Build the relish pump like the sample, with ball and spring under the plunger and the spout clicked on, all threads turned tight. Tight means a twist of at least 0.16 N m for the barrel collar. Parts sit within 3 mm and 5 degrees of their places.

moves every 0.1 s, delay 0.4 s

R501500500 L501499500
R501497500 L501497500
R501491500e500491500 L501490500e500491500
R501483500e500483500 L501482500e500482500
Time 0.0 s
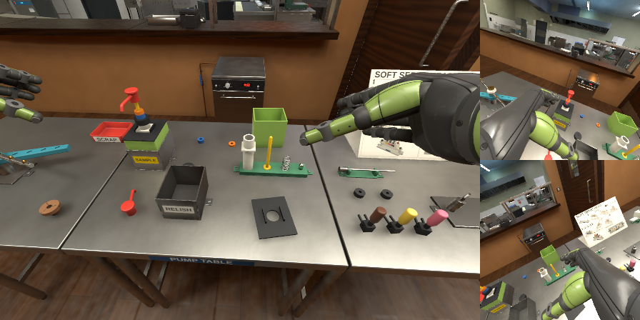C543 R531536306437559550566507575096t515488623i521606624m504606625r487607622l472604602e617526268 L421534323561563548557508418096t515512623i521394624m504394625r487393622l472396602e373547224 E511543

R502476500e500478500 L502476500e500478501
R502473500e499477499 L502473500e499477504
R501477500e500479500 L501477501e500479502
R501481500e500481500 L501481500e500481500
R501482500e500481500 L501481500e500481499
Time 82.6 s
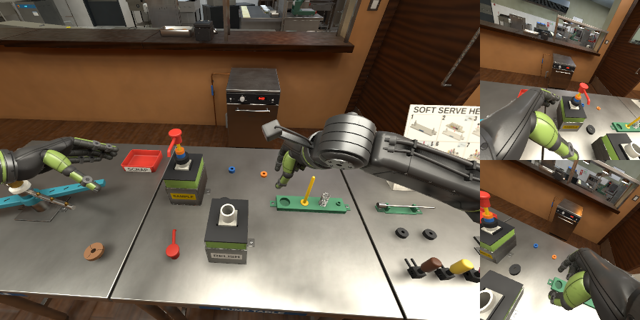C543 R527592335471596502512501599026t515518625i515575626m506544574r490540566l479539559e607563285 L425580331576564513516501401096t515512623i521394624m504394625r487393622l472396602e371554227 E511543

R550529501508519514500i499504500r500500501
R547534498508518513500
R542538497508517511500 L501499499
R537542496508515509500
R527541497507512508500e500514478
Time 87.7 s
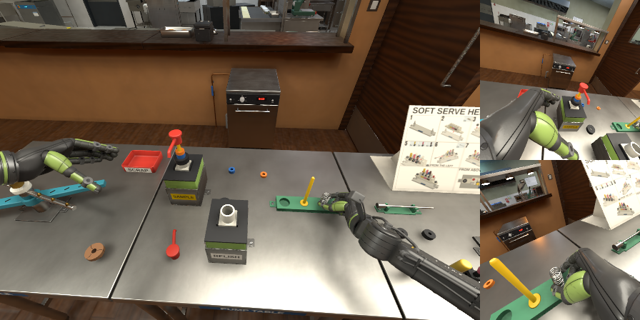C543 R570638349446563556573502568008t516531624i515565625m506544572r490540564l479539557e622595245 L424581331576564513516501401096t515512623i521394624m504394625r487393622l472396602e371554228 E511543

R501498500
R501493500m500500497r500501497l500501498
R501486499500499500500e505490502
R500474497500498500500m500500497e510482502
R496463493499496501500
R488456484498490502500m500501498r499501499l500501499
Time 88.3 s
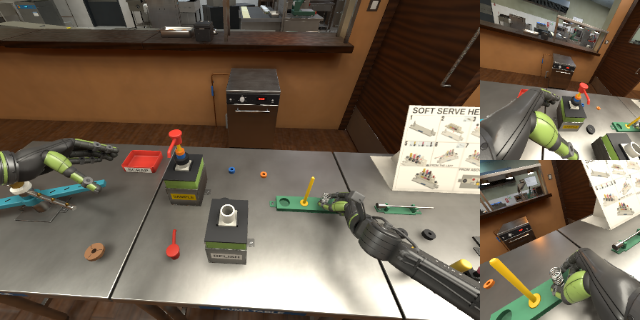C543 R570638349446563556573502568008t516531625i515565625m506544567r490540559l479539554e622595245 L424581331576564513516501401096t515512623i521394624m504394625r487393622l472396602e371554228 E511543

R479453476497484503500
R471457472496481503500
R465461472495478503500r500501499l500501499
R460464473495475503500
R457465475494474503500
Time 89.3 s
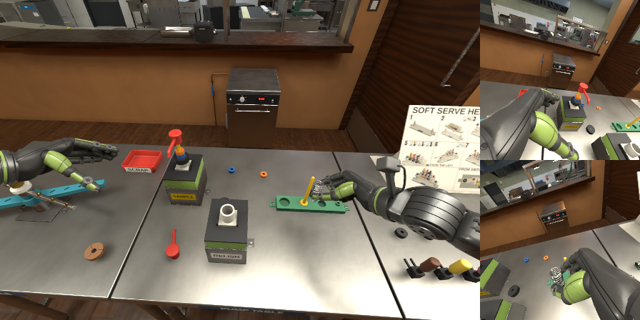C543 R547602330424563516532514594009t515531624i515565625m506545563r490542556l478542551e631572245 L424580331576564513516501401096t515512623i521394624m504394625r487393622l472396602e371554228 E511543

R441480493494477500500
R444488497495480499500
R450497501496484499500
R460510503497488499500
R472519503498491499500
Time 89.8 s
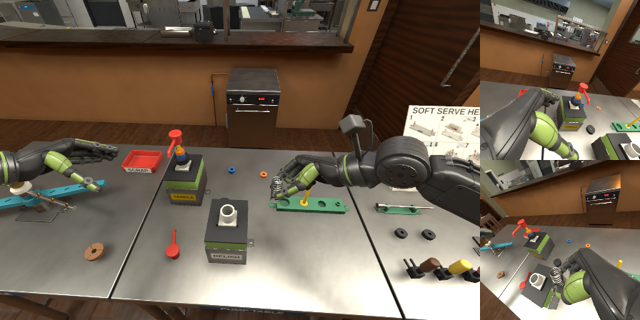C543 R518588320427561470483526595009t515531624i515565625m506545563r490542556l478542550e621567269 L424581331576564513516501401096t515512623i521394624m504394625r487393622l472396602e371554227 E511543

R486520502499495500500e483508510
R496515500
R501507499
hold
hold
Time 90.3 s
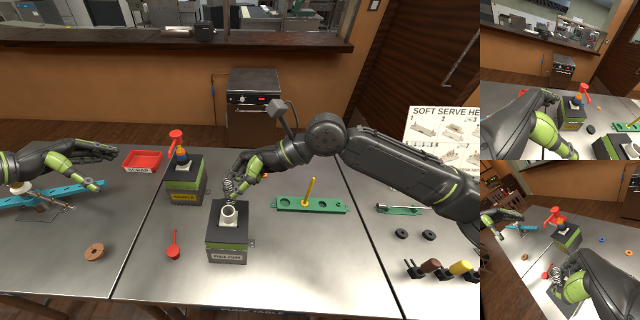C543 R495589319440559445457534584009t515531624i515565625m506545563r490542556l478542550e601569289 L425581331576564513516501401096t515512623i521394624m504394625r487393622l472396602e372554227 E511543

hold
hold
hold
hold
hold
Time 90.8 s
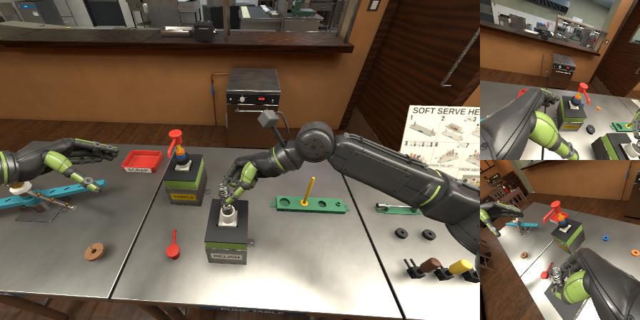C543 R493593319441559445456534583009t515531624i515565625m506545563r490542556l478542550e599571289 L425581331576564513516501401096t515512623i521394624m504394625r487393622l472396602e371554227 E511543

hold
R501499498
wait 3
R502502498501499499500
R503506497503499499500
R502507497
R501506498
R501503499500500499500
R501501499
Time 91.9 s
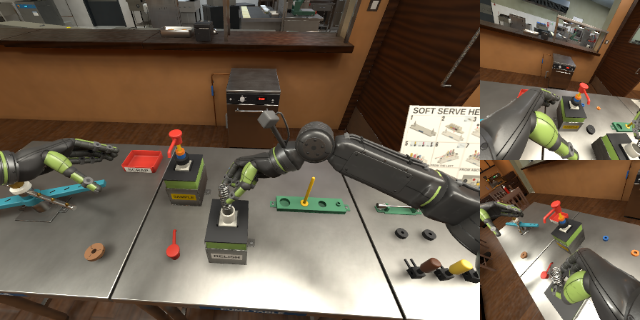C543 R493594319441559445456534583009t515531624i515565625m506545563r490542556l478542550e600571289 L425581331576564513516501401096t515512623i521394624m504394625r487393622l472396602e372554227 E511543

R500500500
R499500502
R499500502
R499499502
R500500500
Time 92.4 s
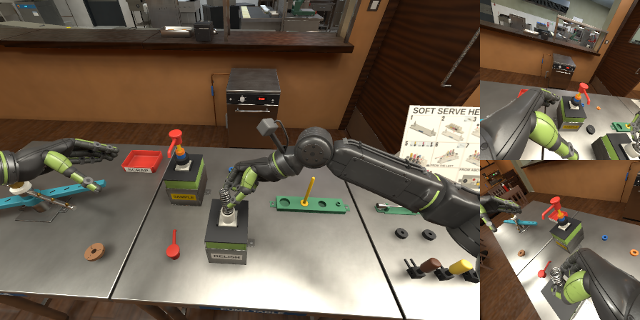C543 R494597319442561446456533584009t515531624i515565625m506545563r490542556l478542550e600572288 L425581331576564513516501401096t515512623i521394624m504394625r487393622l472396602e372554227 E511543

R501501499501500501500
R502502498503500502500
R502502497505500503500
R503502495509501504500
R503502494512501506500
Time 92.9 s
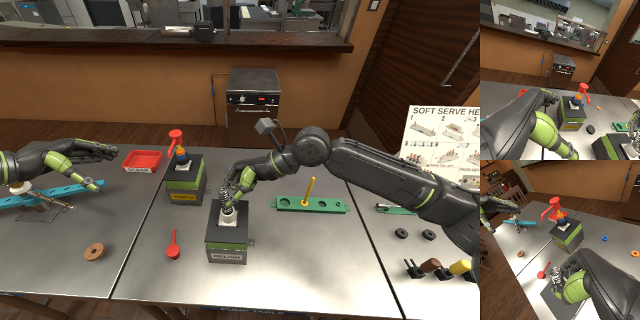C543 R493597320442561446456533584009t515531624i515565625m506545563r490542556l478542550e599572289 L425581331576564513516501401096t515512623i521394624m504394625r487393622l472396602e372554227 E511543

R503502493512500506500
R504502493512500506500
R504502494512500506500
R503503494510500505500
R502504496506500503500
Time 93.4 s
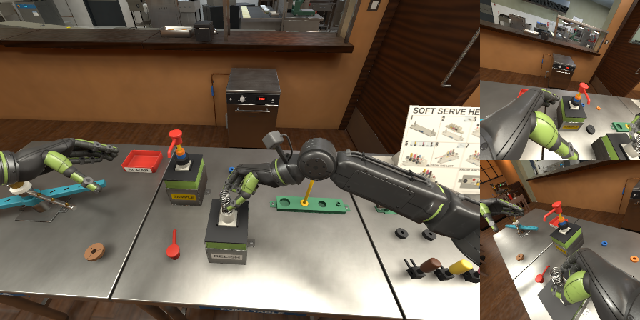C543 R494599319438563454455519587009t515531625i515565625m506545563r490542556l478542550e603576285 L425581331576564513516501401096t515512623i521394624m504394625r487393622l472396602e372554227 E511543

R501504498
hold
hold
hold
hold
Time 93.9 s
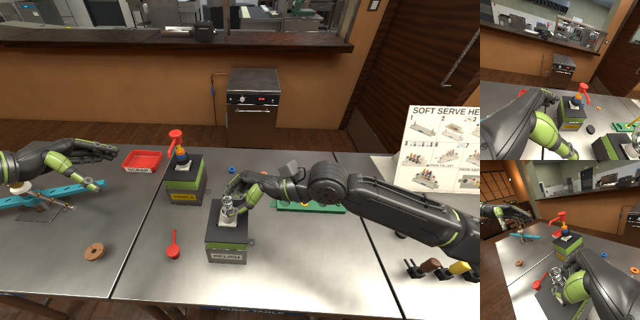C543 R494601317432565466454498589009t515531624i515565625m506545563r490542556l478542550e608581279 L425581331576564513516501401096t515512623i521394624m504394625r487393622l472396602e371554227 E511543

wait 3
Rt501507498i501493498
Rt501500500i500499500
Rt500498500i500502500
Rt500496500i500504500
Rt500491500i500508500m500499503r500499502l500499501
Ri500506500m500499507r500497503l501498505
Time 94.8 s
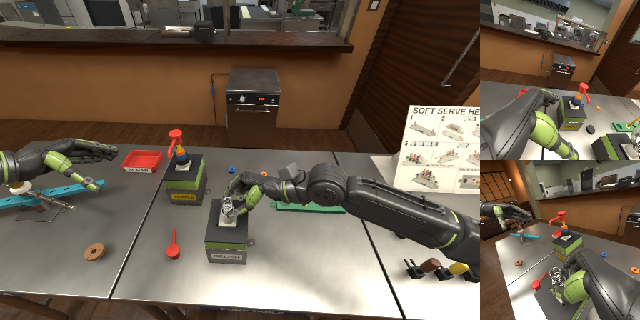C543 R494602317432565466454498589009t515531624i515565625m506545563r490542556l478542550e608582279 L425581331576564513516501401096t515512623i521394624m504394625r487393622l472396602e371554227 E511543

R501500499t500495500i500502500m500498507r500498506l500499504
Rm500499507r500499504l501498504
Rm500500505r500500503l501499504
Rr500500502l501499504
Rr500500502
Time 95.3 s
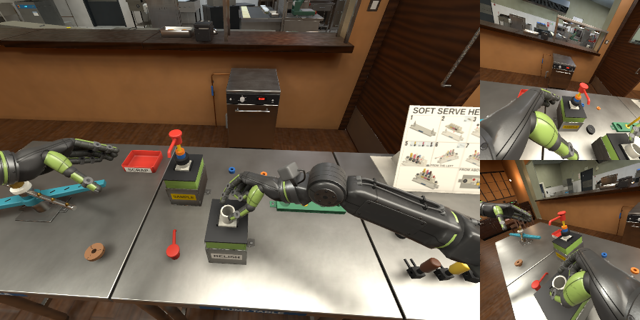C543 R494602317432565466454498589021t515523625i515573625m506544566r490541558l478541552e608582279 L425581331576564513516501401096t515512623i521394624m504394625r487393622l472396602e371554227 E511543

Rr500500502
Rm500500501r500500502l500500501
Rr500500502
hold
R503497500t500505500i500496500
R507493501
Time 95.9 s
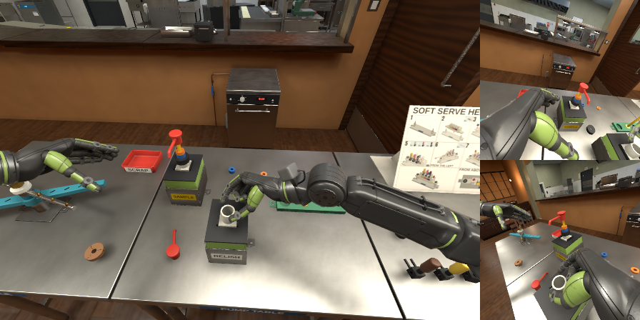C543 R494602317432565466454498589022t515521625i515573625m506543574r490540565l479539559e608582279 L425581331576564513516501401096t515512623i521394624m504394625r487393622l472396602e371554227 E511543

R514488505500501500500i500495500
R523482508500503501500t500505499i500496499
R535482511500508501500t500501500i499500500e521485484
R547487513500514500500i499500500
R555496514499519500500
R558504513499523501500i500499500
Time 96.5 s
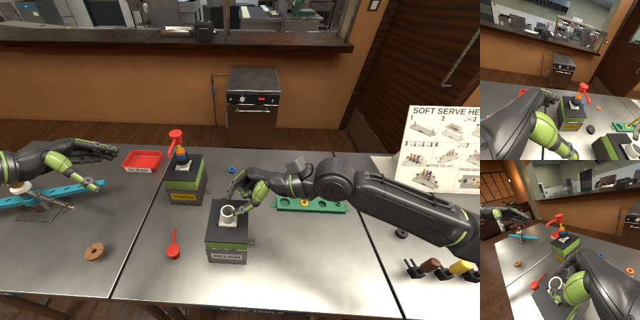C543 R499598319431565467455498589015t515526625i515568625m506543574r490540566l479539559e610580278 L425581331576564513516501401096t515512623i521394624m504394625r487393622l472396602e372554227 E511543

R558508512499525501500
R557511512499527500500
R556513512500527500500
R555516512500527501500
R551518513499525501500
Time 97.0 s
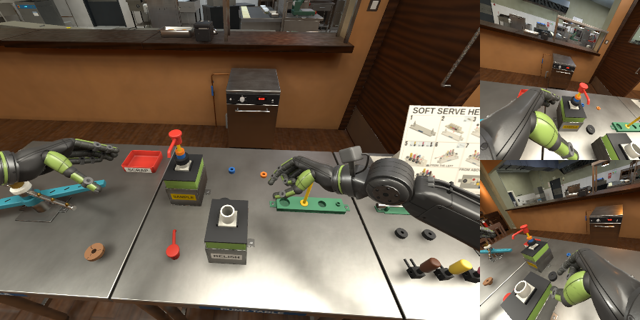C543 R525596328424564491487499599014t515527625i515568625m506543574r490540566l479539559e623575263 L425581331576564513516501401096t515512623i521394624m504394625r487393622l472396602e371554227 E511543

R548520515499523501500
R538521516500519500500
R523523516500514500500e496512501
R509520515500509500500
R500514511500506500500
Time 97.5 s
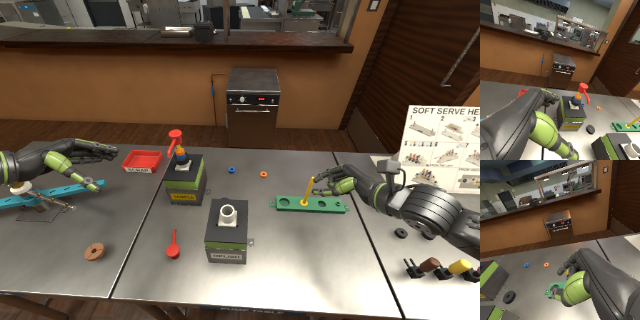C543 R554604337427563527535501594014t515527625i515567625m506543574r490540566l479539559e631576244 L424581331576564513516501401096t515512623i521394624m504394625r487393622l472396602e371554228 E511543

R497508505
R498503501500501500500
hold
hold
hold
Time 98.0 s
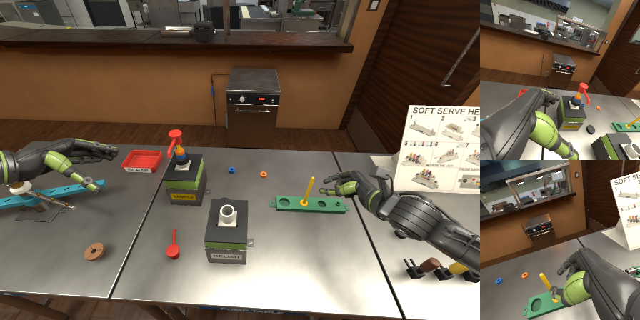C543 R563615345434563541553501585014t515527625i515567625m506543574r490540566l479539559e629582244 L424581331576564513516501401096t515512623i521394624m504394625r487393622l472396602e371554227 E511543

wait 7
R497503501
R492507504
R487512507
R485515508
R487513507
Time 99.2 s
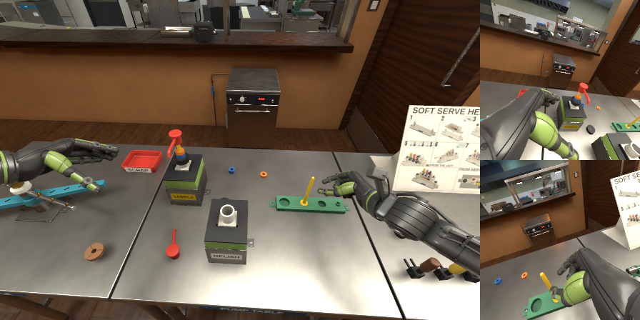C543 R562615345434563541553501584014t515527625i515567625m506543574r490540566l479539559e628584244 L424581331576564513516501401096t515512623i521394624m504394625r487393622l472396602e371554227 E511543

R492508505500500500500
R496503502
hold
hold
hold
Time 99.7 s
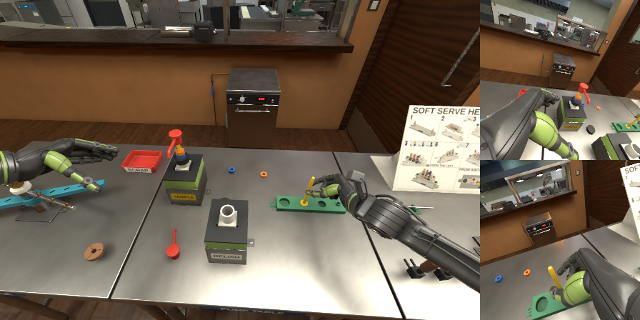C543 R555622349434563541553501585014t515527625i515567625m506543574r490540566l479539559e623590249 L424581331576564513516501401096t515512623i521394624m504394625r487393622l472396602e371554227 E511543

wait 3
R502499499t500506500i501496500
hold
R502499499i500496500
Rt500505500i500496500
Rt500505500i500496500
Rt499505500i500495500
Rt499505500i500495500
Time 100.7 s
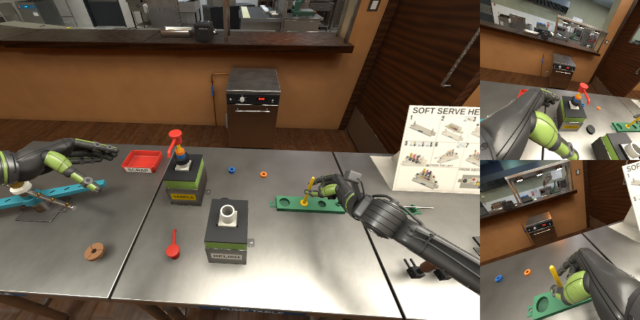C543 R555622350434563541553501585008t515531625i516565625m506543574r490540566l479539559e623591250 L424581331576564513516501401096t515512623i521394624m504394625r487393622l472396602e371554227 E511543

Rt500505500i501495500
Rt501504498i501496498
Rt501510496i501491497m500500497r500501498l500501498
Rt501515494i502487495r500500497l501500497
Ri502487495m500500497r500500497l501500497
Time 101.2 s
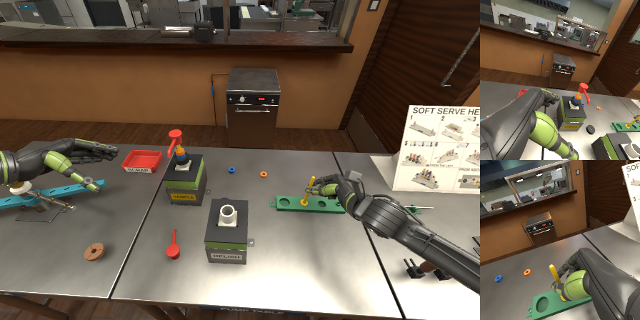C543 R555622350434563541553501585000t515537625i516559626m506543574r490540566l479539559e623591250 L424581331576564513516501401096t515512623i521394624m504394625r487393622l472396602e371554227 E511543

Ri502486495m500500497r500500497l501501497
Rt501509497i501490497m500500497r500500497l501500498
Rt501506498i501494498m500500497r500500497l500500498
Rm500500497r500500497l500500498
R501498499m500500497r500501498
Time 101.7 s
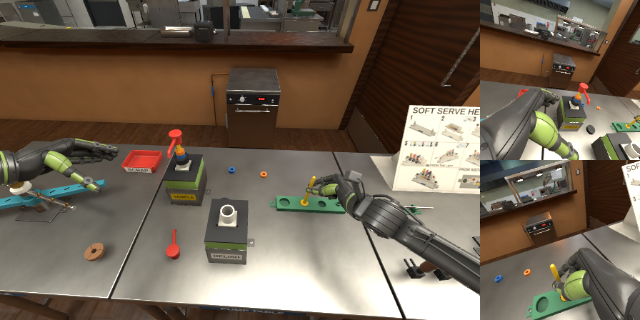C543 R555622350434563541553501585000t515539624i516558625m506543572r490540563l479539557e623591250 L424581331576564513516501401096t515512623i521394624m504394625r487393622l472396602e371554227 E511543

R501493499i501494498m500500497l500501499
R500485499499499500500
R499474499m500501499r499502499
R497463497500498500500e507480506
R487455492501493500500
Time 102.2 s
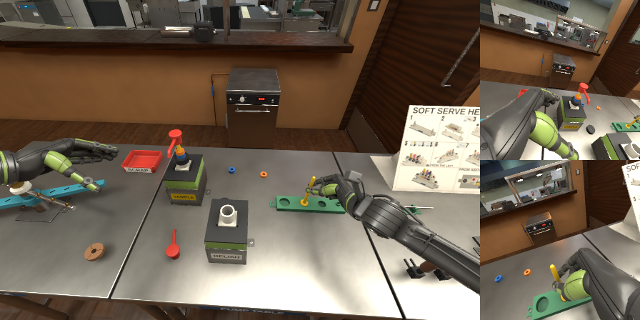C543 R555622350434563541553501585000t515538624i516558625m507544567r490540559l479540553e623591250 L424581331576564513516501401096t515512623i521394624m504394625r487393622l472396602e371554227 E511543

R475452486500489500500
R465456482500486500500t501507498i501493498
R458460479500483500500i501494498l500500499
R455464477500481500500t501508498i501492498
R454466477500481501500t502509497i502491497m500500499r500501499l500501499e493484523
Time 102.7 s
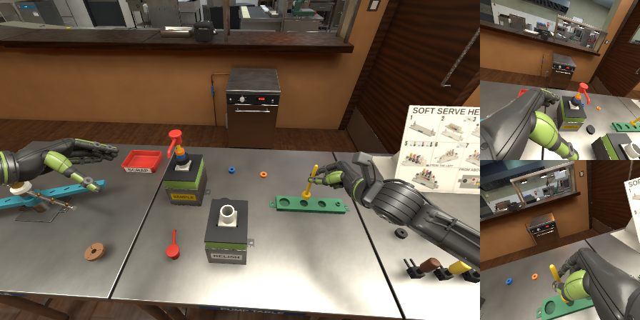C543 R552607348432563537549502587000t515538624i516558625m507545565r490542558l478541553e625583253 L424581331576564513516501401096t515512623i521394624m504394625r487393622l472396602e371554227 E511543

R454468477500481501500t502511497i502489497m500500498
R453470476500480500500t502512496i502488496l500501499
R452472476500481500500t502513495i502487495r500500499
R452474476500483501500t502514495i502486495
R457481478500486501500t501512496i501488496
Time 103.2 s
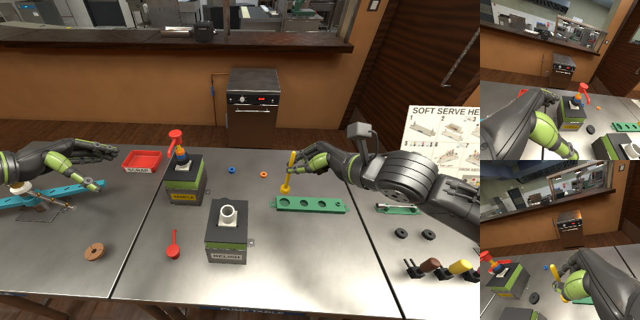C543 R530586336424563514520502598000t515538624i516558625m507545565r490543557l478541552e623575263 L424581331576564513516501401096t515512623i521394624m504394625r487393622l472396602e371554227 E511543

R464490481501490500500t502513495i501487495
R471503484501492500500t502511496i502488496
R479514488500494501500t501507498i501493498
R489517493500496501500t501506498i501494498
R498513497500499500500m500500501r500500501l501499501
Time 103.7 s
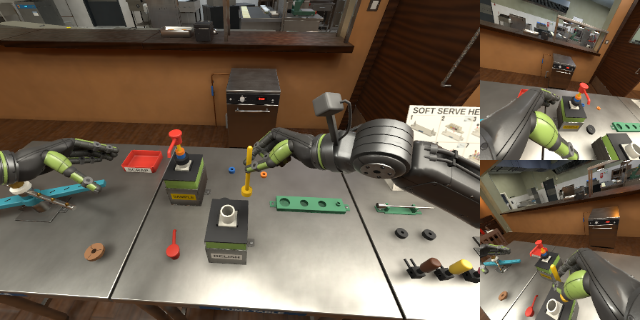C543 R504572322423563489487502599000t515539624i516558625m507545563r490543556l478542551e613569279 L425581331576564513516501401096t515512623i521394624m504394625r487393622l472396602e371554227 E511543

R501507498
R501502499m500500502
hold
hold
hold
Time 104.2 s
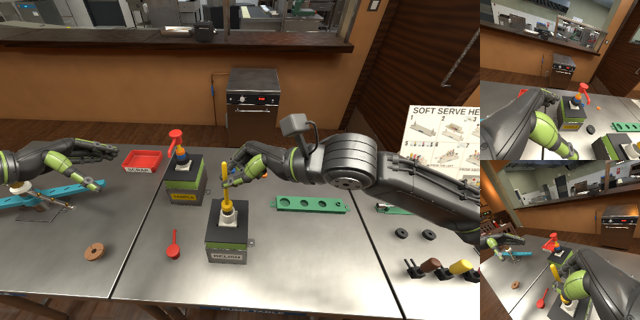C543 R494578317425563482477501597000t515538624i516558625m507545563r490543556l478542551e607574283 L425580331576564513516501401096t515512623i521394624m504394625r487393622l472396602e372554227 E511543

hold
hold
R501502498502500500500
R501506498503500500500e501502498
R502508498
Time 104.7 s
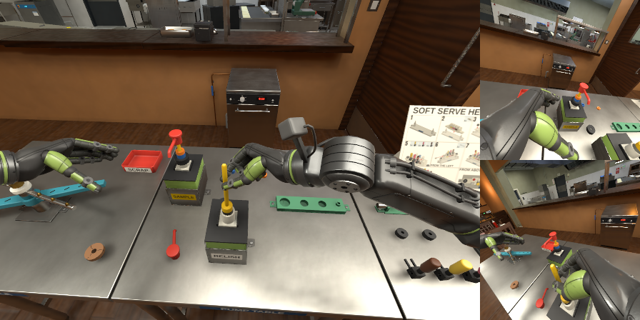C543 R494579317425563482478501598000t515538624i516558625m507545565r490543557l478541552e607574283 L425581331576564513516501401096t515512623i521394624m504394625r487393622l472396602e372554227 E511543

R502509498501500500500
R501512498
R500516498
R501522499
R501526499
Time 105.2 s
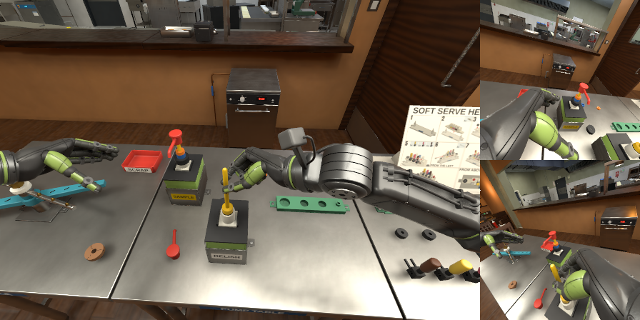C543 R494582317425564484478499598000t515538624i516558625m507545565r490543557l478541552e607575282 L425581331576564513516501401096t515512623i521394624m504394625r487393622l472396602e371554227 E511543

R501525498
R501520498
R501514499
R501509499
hold
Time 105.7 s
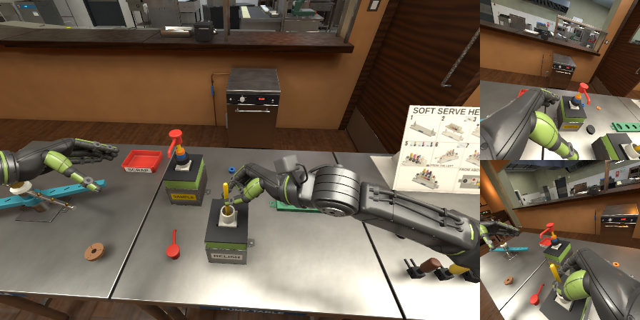C543 R494593317425564484478499597000t515538624i516558625m507545565r490543557l478541552e608582279 L425581331576564513516501401096t515512623i521394624m504394625r487393622l472396602e371554227 E511543

hold
hold
hold
hold
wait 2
Rt500503499i500497499
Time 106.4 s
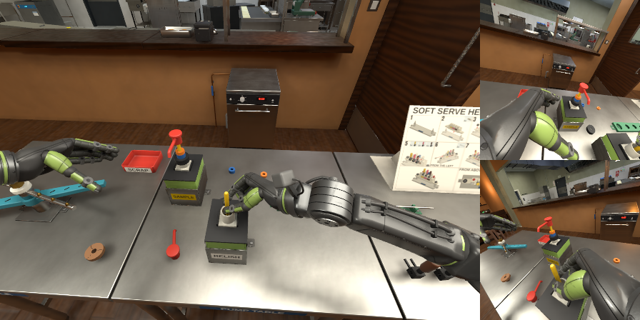C543 R494599317425564484478499598000t516538624i516558625m507545565r490543557l478541552e608586277 L425581331576564513516501401096t515512623i521394624m504394625r487393622l472396602e371554227 E511543

R500500499t500501500i500499500
Rt500498500i500502500
Rt500496500i500504500
Rt500488500i499511500m500500502r500500502l500500502
Ri499508500m500501503r500498504
Rm500499506r500500504l501498505
Rr500498505
Rm499500502r500499505l500500503
Rm499500502l500500502
Rl500500502
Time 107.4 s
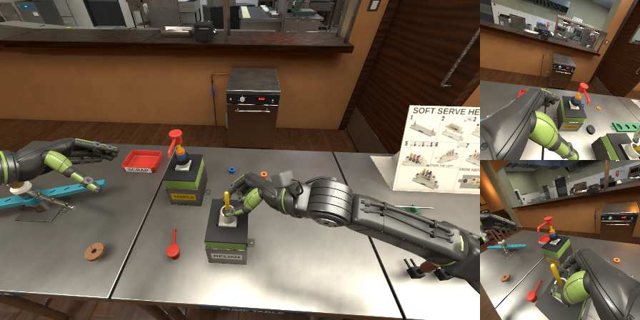C543 R494599317425564484478499598013t515528624i515568626m507545567r490542559l478541554e607587277 L425581331576564513516501401096t515512623i521394624m504394625r487393622l472396602e371554227 E511543

Rm500500502
Rm500500502
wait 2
R505496500
R509492500
R514487501
